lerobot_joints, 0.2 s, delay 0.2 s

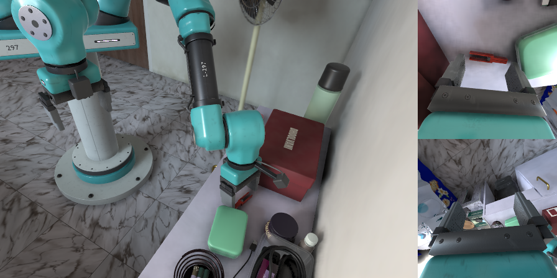R joints -23 57 103 -35 33 35, 612 0 215, 0 0 -100, -34 94 0, 94. L joints 7 82 53 -35 37 -147, 828 306 30, 17 4 -98, 27 -96 1, 79. Camera 1103 31 521, -65 39 -65, 45 89 8
{"right_j1.pos": -22.8, "right_j2.pos": 57.1, "right_j3.pos": 103.0, "right_j4.pos": -35.4, "right_j5.pos": 33.0, "right_j6.pos": 35.1, "right_grip.pos": 100, "left_j1.pos": 7.4, "left_j2.pos": 81.7, "left_j3.pos": 52.8, "left_j4.pos": -35.2, "left_j5.pos": 37.4, "left_j6.pos": -146.8, "left_grip.pos": 84}

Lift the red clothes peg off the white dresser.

{"right_j1.pos": -22.8, "right_j2.pos": 57.1, "right_j3.pos": 103.0, "right_j4.pos": -35.4, "right_j5.pos": 33.1, "right_j6.pos": 35.1, "right_grip.pos": 100, "left_j1.pos": 7.5, "left_j2.pos": 82.2, "left_j3.pos": 52.3, "left_j4.pos": -35.3, "left_j5.pos": 37.3, "left_j6.pos": -146.9, "left_grip.pos": 84}
